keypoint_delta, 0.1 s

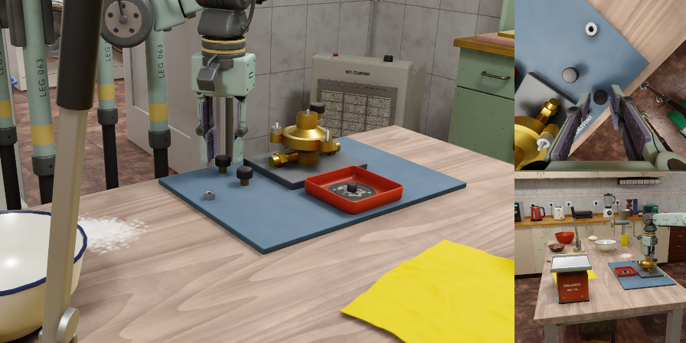R -46 325 926, 0 100 0, -96 0 26, 32. Camera 371, 1 36 93, 100 -2 0

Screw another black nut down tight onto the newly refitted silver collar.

R500502500486501504514501496
